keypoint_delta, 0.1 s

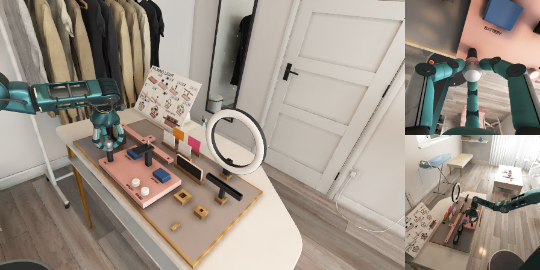R -307 472 669, 0 100 0, 61 0 -79, 27, tips 0 -22 151, 18 11 152, -19 11 152. Base. Camera 595, 6 51 86, 99 -11 0

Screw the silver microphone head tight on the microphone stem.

R500499499523500496477500507t500511495i485492493m516491492 B500500500
